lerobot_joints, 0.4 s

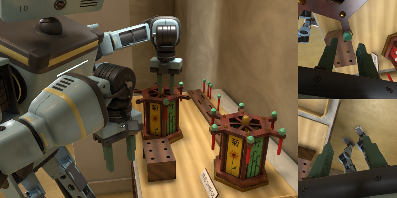R joints 109 50 -76 121 95 -102 99, 411 -218 266, 0 0 -100, -48 -88 0, 52. L joints 122 56 -89 126 -78 95 -17, 384 231 276, -1 0 -100, 100 5 -1, 34. Torso joints 453. Base. Camera 692 -734 683, -34 85 -40, 93 35 -3
{"right_j1.pos": 109.1, "right_j2.pos": 50.5, "right_j3.pos": -75.8, "right_j4.pos": 120.6, "right_j5.pos": 95.5, "right_j6.pos": -101.8, "right_j7.pos": 99.0, "right_grip.pos": 47, "left_j1.pos": 122.2, "left_j2.pos": 55.7, "left_j3.pos": -88.7, "left_j4.pos": 125.7, "left_j5.pos": -78.1, "left_j6.pos": 94.9, "left_j7.pos": -16.7, "left_grip.pos": 31, "t1.pos": 452.7, "forward.pos": 0.0, "left.pos": 0.0, "turn_left.pos": 0.0}

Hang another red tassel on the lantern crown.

{"right_j1.pos": 109.2, "right_j2.pos": 50.3, "right_j3.pos": -75.8, "right_j4.pos": 120.7, "right_j5.pos": 95.6, "right_j6.pos": -101.9, "right_j7.pos": 99.4, "right_grip.pos": 47, "left_j1.pos": 122.2, "left_j2.pos": 56.0, "left_j3.pos": -88.6, "left_j4.pos": 125.9, "left_j5.pos": -78.1, "left_j6.pos": 94.9, "left_j7.pos": -16.9, "left_grip.pos": 31, "t1.pos": 452.7, "forward.pos": -2.0, "left.pos": 3.5, "turn_left.pos": -0.1}
